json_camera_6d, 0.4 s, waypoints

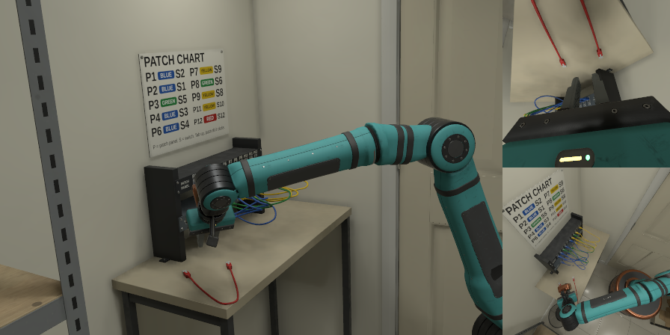R -114 187 1302, -16 64 75, -95 12 -30, 23. Camera 599, -6 -97 -23
{"arm": {"position": [-0.114, 0.187, 1.302], "rotation": [0.287, 0.757, -0.586, -0.945, 0.124, -0.302], "gripper": 0.023}}

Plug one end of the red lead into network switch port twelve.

{"arm": {"position": [-0.169, 0.256, 1.367], "rotation": [0.345, 0.860, -0.376, -0.884, 0.162, -0.439], "gripper": 0.023}}
